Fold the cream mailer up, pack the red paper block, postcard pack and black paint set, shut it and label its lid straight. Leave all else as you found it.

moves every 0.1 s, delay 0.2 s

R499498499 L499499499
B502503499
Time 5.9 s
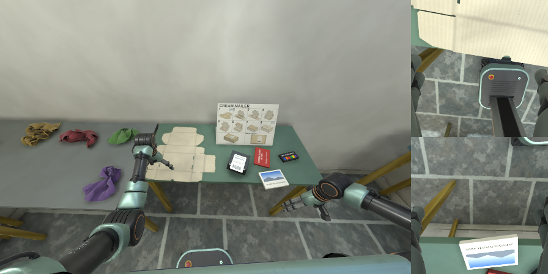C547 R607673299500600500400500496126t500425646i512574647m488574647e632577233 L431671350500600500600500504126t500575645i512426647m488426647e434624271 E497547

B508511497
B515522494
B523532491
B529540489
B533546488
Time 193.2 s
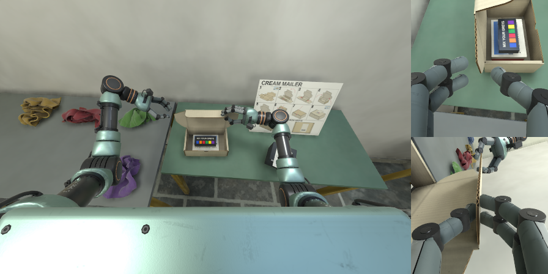C558 R519624357403509522496403522000t500492645i512506646m488506647e572624264 L450628365574567506498511401026t500522645i512479646m488479646e413611285 E500558

Rt500501500i500499500m500499500 L502499499497498500500
R502499500t500499500i500501500m500501500 L502499499
Rt500498500i500503500m500503500
Rt500497499i500504499m500504499
R503500499t500492499i500508500m500510499
R514499498499500501500t500489499i500514500m500513499
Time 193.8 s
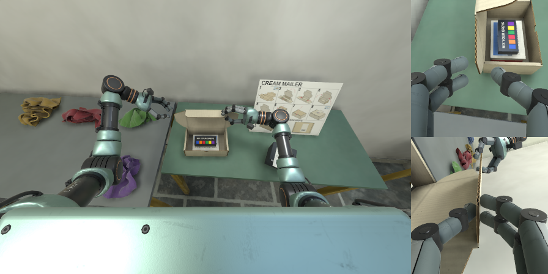C558 R520624357403509522496402522002t500489646i512509646m488508647e573624265 L451628365574567506500509400026t500522645i512479646m488479646e414611285 E500558

R525499498498500501500t500491500
R533499499494501499500i500506500m500506500
R533499501490500497500i500501501
R521501502484500495500
R508503503478500493500
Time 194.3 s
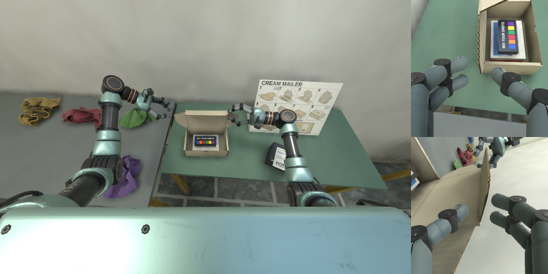C558 R529624357403510522496404526026t500478645i512522646m488520646e580622264 L451628365574567506500509400026t500522645i512479646m488479646e414611285 E500558

R502503503476501491500i500499500
R502502504476503491500
R504502504475505490500
R506501504475506490500
R508500505476508490500
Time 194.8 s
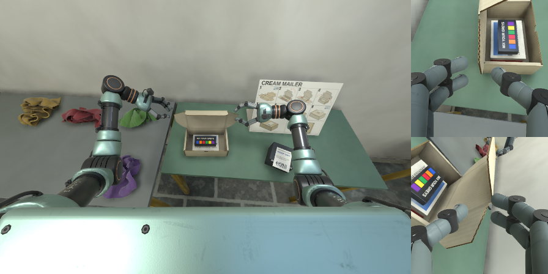C558 R536626359406530516486423562026t500478645i512521647m488521646e583618270 L451628365574567506500509400026t500522645i512479646m488479646e414611285 E500558

R509501505476510489500
R510500505477511489500
R511498505478512489500
R512498505479513490500
R511498505481513491500
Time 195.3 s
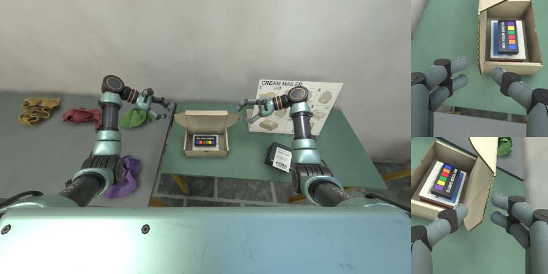C558 R541628362416553511487462591026t500478645i512521647m488521646e582614278 L451628365574567506500509400026t500522645i512479646m488479646e413611285 E500558

R506498503489508494500
hold
R500499498
R500499498500500500500
hold
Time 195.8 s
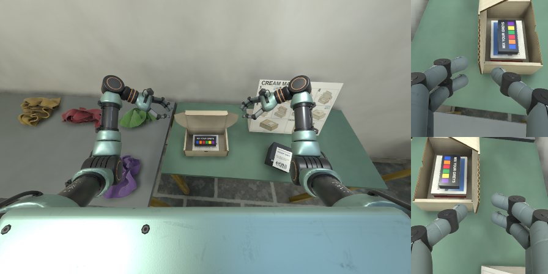C558 R545628364426566508500488599026t500478645i512521647m488521646e581611283 L451628365574567506500509400026t500522645i512479646m488479646e413611285 E500558

R499500499 L501500499
R493505500 L506505500
R487510501 L513510501
R485513501501499500500 L516513501501501500500
R484513501 L516513501
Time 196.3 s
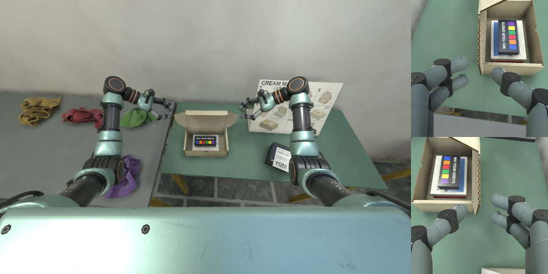C558 R543629364426566508501488599026t500478645i512521647m488521646e580611283 L453629365574567506500509400026t500522645i512479646m488479646e414611285 E500558

R484513501 L516513501
R486511501500499499500 L514511501501501500500
R492506500 L508506500
R497501499501500500500
hold
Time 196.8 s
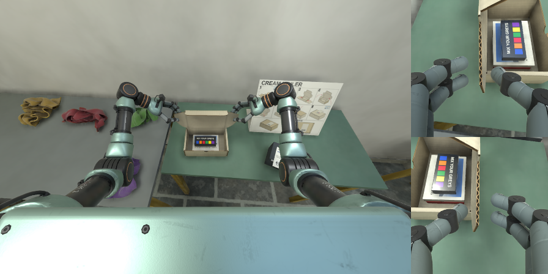C558 R535637365426567507499488599026t500478645i512521647m488521646e573613283 L461637366574567505498510401026t500522645i512479646m488479646e421613285 E500558

L500499499
hold
Rt500504500i500495500m500497500 L500499499t500496500i500504500m500503500
Rt500505500m500496500 Lt500495500m500504500
Rt500505500i500495500 Lt500495500i500504500
Rt500505500i500494500m500496500 Lt500495500i500504500m500504500
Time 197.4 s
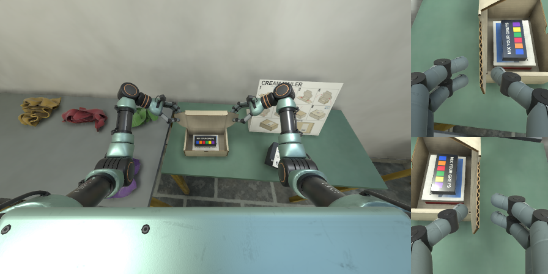C558 R535637365426567508499487599025t500478645i512520647m488520646e572614283 L461637366574567506498510401024t500521645i512480646m488480646e422613285 E500558

Rt500505500i500495500m500496500 Lt500495500i500504500m500504500
Rt500505500i500494500m500496500 Lt500495500i500504500m500504500
Rt500505500i500494500m500496500 Lt500495500i500504500m500504500
Rt500499500i500494500m500496500 Lt500495500i500504500m500504500
Rt500498500i500494500m500496501 Lt500495500i500504500m500504500
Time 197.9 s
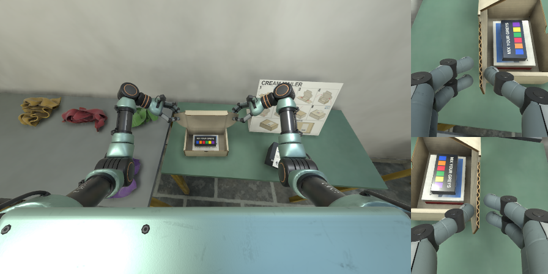C558 R535637365426567508499487599010t500486646i512512647m488514646e572614283 L461637366574567506498510401010t500513645i512486646m488486646e422613285 E500558

Ri500495500m500496501 Lt500495500i500505500m500504500
Rm500495500 Lt500501500i500505500m500504500
R500499499i500499500m500494500 Lt500501500i500499500m500504501
Rt500505498i500496498m500497498 Li500499499m500505500
Rt500509496i500493496m500496497 Lt500495498i500503499m500501499
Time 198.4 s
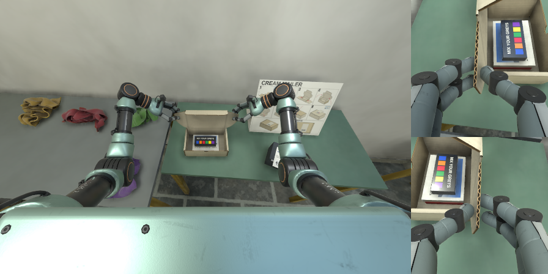C558 R535637365426567508499487599005t500485646i512506647m488509647e572614283 L461637366574567505498510401001t500509646i512490647m488491646e422613285 E500558

Rt500512495i500491495m500495496 Lt500491497i500507498m500503498
Rt500510496m500496498 Lt500487494i500509497m500505496
R500499497499502500500i500491496 L500499497500498500500i500509497m500507497
R500499490497511500500 L501499490498489499500t500489495m500507497
R499499482495521500500 L502499482496479498500
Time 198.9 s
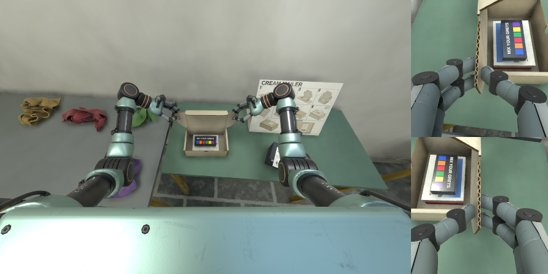C558 R535637365426567508499487599000t500488644i512505646m488503644e572614283 L461637366574567505498510401000t500508646i512492646m488493646e422613285 E500558

R496498480494526500500m500496498 L504499480495475498500
R494498482494527501500 L507499483494474498500m500509496
R491499486494526504500i500493497m500493497 L509499487494474496500
R488499489495525506500 L511499489494475494500
R486499490495526508500 L513499490494475492500
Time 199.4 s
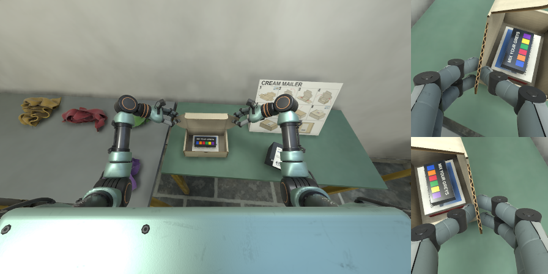C558 R535637359433569529536496593000t500489644i512503646m488506645e574623267 L462637360569567527534503406000t500507645i512493646m488491647e420623268 E500558

R486499491494525509500t500506498i500491496 L513500491493477491500
R486499492493524510500 L513500493493477490500i500510496m500507498
R486500494494523510500 L512501495493478490500
R487500496494521511500 L511501496493480490500
R488501497494518511500i500491497m500496499 L510502496493483490500
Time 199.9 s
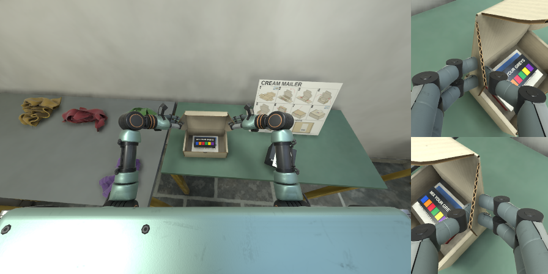C558 R530637355443565551574513566000t500488645i512506647m488504644e565629252 L466637356560563549571485431000t500508646i512491647m488493645e428629253 E500558

R489501498494516511500 L510502497493485490500
R488501497494516511500 L510502498493485489500
R487501497493516512500 L511502498493485488500
R487501497494514512500 L511503497493486489500
R490501498496507508500 L509502498496492492500
